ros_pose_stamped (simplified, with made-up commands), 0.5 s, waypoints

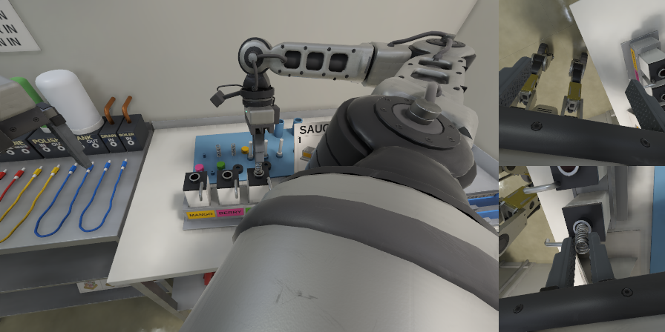R 240 -399 206, -17 22 -96, 58 -77 -28, 17. L 396 -78 335, 0 0 -100, 0 -100 0, 110. Base. Head -61 46. Camera 80 -70 541, 34 -61 -72, -87 -49 0
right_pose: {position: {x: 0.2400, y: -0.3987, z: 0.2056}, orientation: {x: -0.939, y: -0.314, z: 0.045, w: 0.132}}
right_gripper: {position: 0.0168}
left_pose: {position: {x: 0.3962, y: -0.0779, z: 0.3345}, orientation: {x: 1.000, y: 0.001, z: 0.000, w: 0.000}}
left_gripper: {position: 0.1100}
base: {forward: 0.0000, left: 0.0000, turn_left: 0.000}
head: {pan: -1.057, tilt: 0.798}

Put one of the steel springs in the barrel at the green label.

right_pose: {position: {x: 0.2371, y: -0.3943, z: 0.2005}, orientation: {x: -0.946, y: -0.317, z: 0.020, w: 0.066}}
right_gripper: {position: 0.0099}
left_pose: {position: {x: 0.3961, y: -0.0779, z: 0.3346}, orientation: {x: 1.000, y: 0.001, z: 0.000, w: 0.000}}
base: {forward: -0.0004, left: 0.0000, turn_left: 0.000}
